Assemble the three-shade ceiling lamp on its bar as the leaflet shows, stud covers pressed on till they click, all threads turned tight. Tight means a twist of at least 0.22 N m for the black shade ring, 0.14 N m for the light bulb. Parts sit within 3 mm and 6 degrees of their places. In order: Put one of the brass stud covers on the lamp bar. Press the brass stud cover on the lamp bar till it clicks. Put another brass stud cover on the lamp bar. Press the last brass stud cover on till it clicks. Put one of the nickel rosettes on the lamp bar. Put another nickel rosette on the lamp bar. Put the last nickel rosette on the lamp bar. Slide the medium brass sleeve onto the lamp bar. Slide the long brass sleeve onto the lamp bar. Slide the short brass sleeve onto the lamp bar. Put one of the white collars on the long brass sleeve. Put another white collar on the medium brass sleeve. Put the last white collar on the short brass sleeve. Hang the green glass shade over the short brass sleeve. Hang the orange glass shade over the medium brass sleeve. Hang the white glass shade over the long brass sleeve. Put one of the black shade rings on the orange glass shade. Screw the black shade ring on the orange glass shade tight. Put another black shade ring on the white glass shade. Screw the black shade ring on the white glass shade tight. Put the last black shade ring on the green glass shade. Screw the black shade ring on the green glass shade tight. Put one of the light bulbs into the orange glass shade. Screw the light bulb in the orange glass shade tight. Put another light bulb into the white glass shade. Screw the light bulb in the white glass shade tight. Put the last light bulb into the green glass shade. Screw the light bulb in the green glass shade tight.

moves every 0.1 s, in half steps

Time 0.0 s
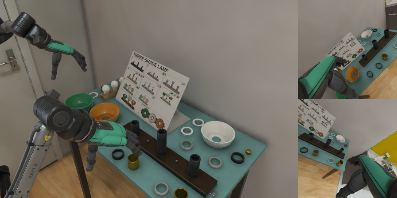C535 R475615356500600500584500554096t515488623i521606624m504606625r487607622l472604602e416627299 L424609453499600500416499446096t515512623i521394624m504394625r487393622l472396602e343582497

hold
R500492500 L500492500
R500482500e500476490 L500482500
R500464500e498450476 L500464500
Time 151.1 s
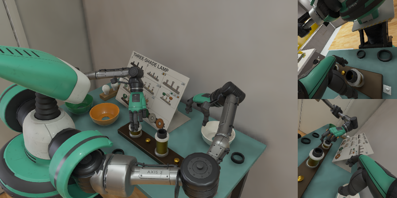C535 R547655444492599512443486581072t515503624i524590626m506590625r490540566l479539559e530627348 L482679465503600499501501600090t514506625i522400626m505402626r489458595l480464576e405646508

Lr500452515l491440518
Lm500497500r501474500l496462499
Li500497499r500490499l500485495
L498498500t500498500i500501500m500504500r500501499l501511503
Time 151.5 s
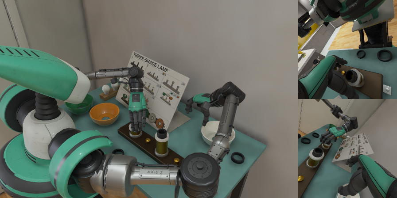C535 R547655444492599512443486581072t515503624i524590626m506590625r490540566l479539559e530627348 L482679465503600499501501600096t515512623i521398625m504393625r488396622l472400605e405646508

L491494506500498500500t500493501i500506500m500510500r500510499l501510504
L480486515498496500500t500488501i500510500m500512500l500510503
L462480529496490501500t500485501m500512500r500511500l500507500
L444478542494486501500t499487500i500509499m500512500r500513500l499507499
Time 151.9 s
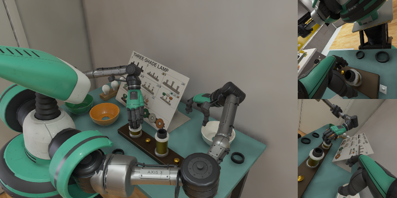C535 R547655444492599512443486581072t515503624i524590626m506590625r490540566l479539559e530627348 L480677467503600498499502600082t516502624i521407626m504404625r488406621l473415610e400645509

L424482557492482501500t499488500i500511500m500512500r500513500
L414486567492480501500t500489500i500512500m500512500r500512500l500507499e389496512
L407494572490478500500t500489500i500512500m500512500r500512500l500504500e381492506
L405500575490478500500t500490500i500512500m500512500r500512500l500505500e380490496
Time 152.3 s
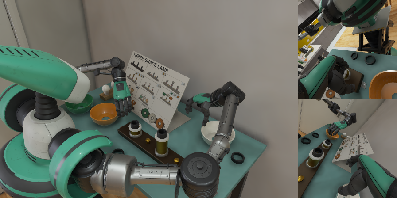C535 R547655444492599512443485581072t515503624i524590626m506590625r490540566l479539559e530627348 L462674480504600492484508598050t515485625i521421625m504421625r488424622l473425609e379644512

L405506575490478500500t500490500i500511500m500511500r500505500l500505500e386490486
L405504575490478500500t500492500i500505500m500505500r500504500
L405506573490478500500t500497500i500504500m500504500
L405506573490478500500m500501500
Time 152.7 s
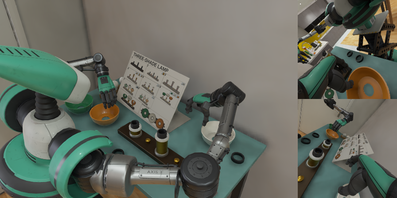C535 R547655444492599512443485581072t515503624i524590626m506590625r490540566l479539559e530627348 L443675496507599486469516594030t515476625i521431625m504431625r488431622l472429609e356642508

L405504573491478497500t501496499i500504499m500503499
L405504573491478497500t500498500i501500500m500501500
L405504573491478497500
L405506573489478498500
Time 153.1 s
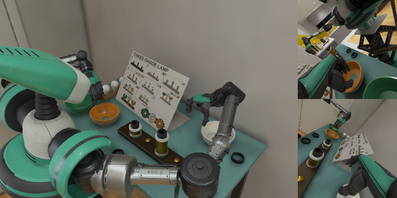C535 R547655444492599512443485581072t515503624i524590626m506590625r490540566l479539559e530627348 L426676509511598482456521587026t515474624i521433625m504433625r488432621l472430609e340637500

L405506573491478497500
L405508573491478497500
L406512570491478497500
L410520568491478495500
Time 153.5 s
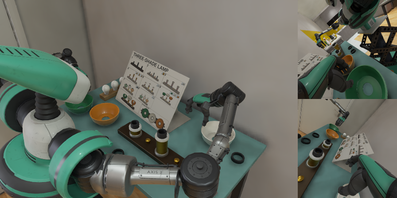C535 R547655444492599512443486581072t515503624i524590626m506590625r490540566l479539559e530627348 L405678525518596477442529576027t515474625i522432625m504433625r488432621l472430609e333633495

L421526560493482497500
L433530550495486497500
L455526534498490498500
L473520523498494500500
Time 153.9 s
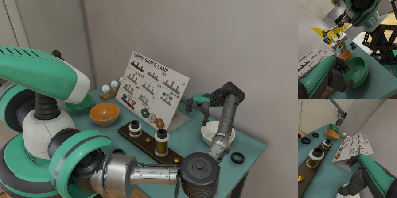C535 R547655444492599512443486581072t515503624i524590626m506590625r490540566l479539559e530627348 L391683536524594476435534568027t515474625i522432625m504433625r488432621l472430609e332633494

L487512510
L496504503500498500500
hold
hold
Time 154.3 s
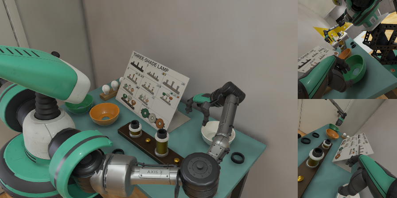C535 R547655444492599512443486581072t515503624i524590626m506590625r490540566l479539559e530627348 L390685537524594475434534567027t515474625i522432625m504433625r488432621l472430609e332633494

L502512500
L504528499
L506540497
L504542497
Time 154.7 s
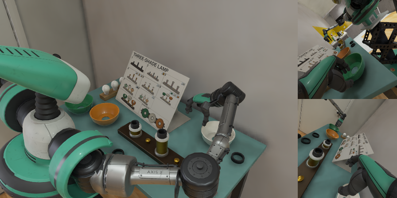C535 R547655444492599512443486581072t515503624i524590626m506590625r490540566l479539559e530627348 L390688537524594475434534567027t515474625i522432625m504433625r488432621l472430609e333634495

L502536498
L502524500
L502510500502500502500
L500504500
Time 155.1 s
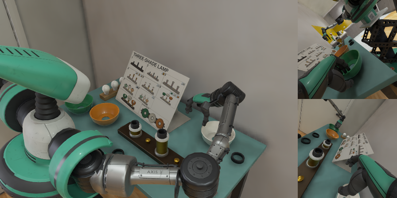C535 R547655444492599512443486581072t515503624i524590626m506590625r490540566l479539559e530627348 L391695537524594476434534567027t515474625i522432625m504433625r488432621l472430609e334636496

hold
hold
Lt500495500i499505500m500505500r500505500l500505500
hold
Lt500495500i500506500m500505500r500505500l500499500
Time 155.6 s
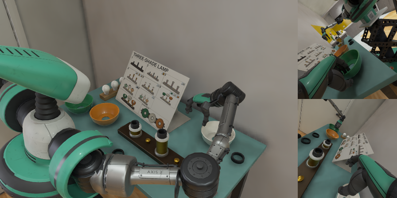C535 R547655444492599512443486581072t515503624i524590626m506590625r490540566l479539559e530627348 L391695537523594476434533567020t515471625i521436626m504436625r488435622l472432609e334636495

Lt500495500i500506500m500505500r500505500l500498500
Lt500495500i500506500m500505500r500505500
Lt500495500i500506500m500505500r500505500
Lt500495500i500506500m500505500r500505500
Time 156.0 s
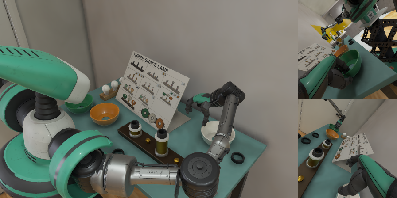C535 R547655444492599512443486581072t515503624i524590626m506590625r490540566l479539559e530627348 L391695537523594476434533567010t515466625i521442626m504441625r488440622l473430609e334635495

Lt500495500i500506500m500505500r500503500
Lt500500499i500506500m500505500r500500499
Lt501491497i500505498m500502499r500502499
Lt503475489i499512494m500505497r500504498l500501500
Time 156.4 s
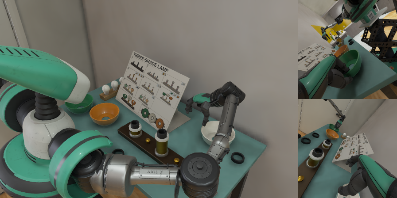C535 R547655444492599512443486581072t515503624i524590626m506590625r490540566l479539559e530627348 L391695537523594476434533567002t515464624i521449626m504447626r488442622l472430609e334636495

Lt505461480i498518490m501508495r501505498l500502500
L500496500497500496500t505462479i498519490m501509495r501506498
L500492500495500493500t506461477i498522488m501510494l500503500
L498486500492500487500
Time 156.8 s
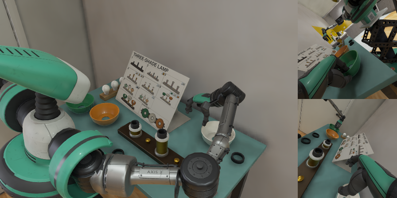C535 R547655444492599512443486581072t515503624i524590626m506590625r490540566l479539559e530627348 L391694537525593475435536567000t516460623i521448625m505447625r488443621l472432609e334636496

L496478501489500482500r500506498l500503499
L496464501489500480500t504463478i498524487m499511494l500503499
L498448500489498480500t503467482i498523488m499510495
L509436492489500484500t504464479i498527486m500510494
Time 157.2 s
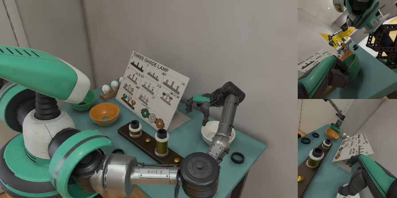C535 R547655444492599512443486581072t515503624i524590626m506590625r490540566l479539559e530627348 L391688537537587468440549563000t517459623i521446626m504447625r487445621l472436609e334636496

L526432484492504491500m501510494
L548436470497510496500
L568444456500512498500t503464479l501501500
L584456445500514498500
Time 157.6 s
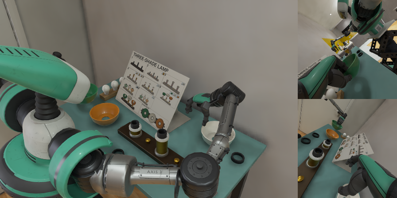C535 R547655444492599512443486581072t515503624i524590626m506590625r490540566l479539559e530627348 L399675531538585464445552565000t517459623i521446626m504448624r488445621l473436609e333634495

L593462440498516498500
L597468437498518498500
L597472437498518498500
L599476437500516498500e537516528
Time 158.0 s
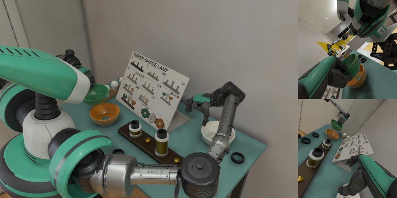C535 R547655444492599512443486581072t515503624i524590626m506590625r490540566l479539559e530627348 L418669518533585459453552571000t517459623i521446626m503448624r488445621l473436609e337637498

L601478437499516496500e546514531
L601480435499516496500e554520532
L601486435498518498500t502464479i498527485l499501500e564524534
L601488435498518498500
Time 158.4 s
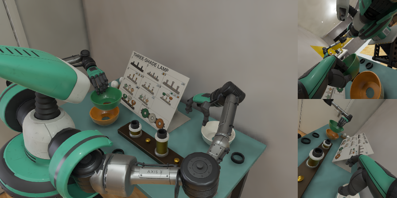C535 R547655444492599512443486581072t515503624i524590626m506590625r490540566l479539559e530627348 L438665505528585455462553576000t517459623i521446626m503448624r488445621l473436609e348641505

L603492436500518498500
L603494436500516498500
L601498435500516498500
L595502438498516498500l501502500e594516515
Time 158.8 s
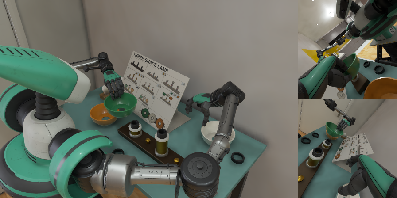C535 R547655444492599512443486581072t515503624i524590626m506590625r490540566l479539559e530627348 L458665492522585452472552580000t516459623i520446626m503448624r488445621l472437609e366646510

L588504443498514498500t501465480e591512509
L570504456500512498500e576508504
L550506469500508498500e553508499
L528502483
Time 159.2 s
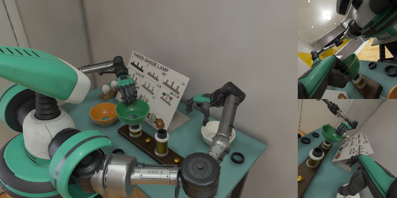C535 R547656444492599512443486581072t515503624i524590626m506590625r490540566l479539559e530627348 L472666482518585450479552583000t516459623i520446626m503448624r488445621l473437609e382647511

L511500492
hold
hold
L498498500498500498500
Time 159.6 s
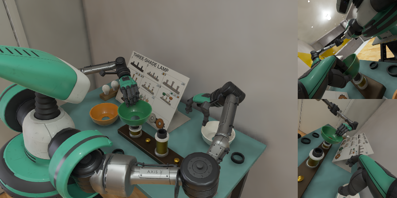C535 R547655444492599512443486581072t515503624i524590626m506590625r490540566l479539559e530627348 L474666481518585450480553583000t516459623i520446626m503448624r488446621l473437609e384648511

L498500498
L498504498
L496510499
L495518497
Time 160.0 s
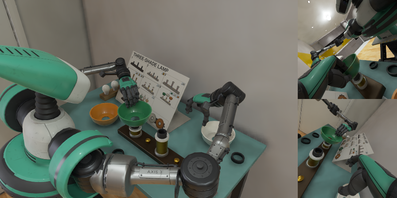C535 R547655444492599512443486581072t515503624i524590626m506590625r490540566l479539559e530627348 L474667481518585450480553582000t516459623i520446626m503448624r488446621l473437609e383648511

L495522497t500466481i498527485l499502500
L498522498
L498520500
L500522500
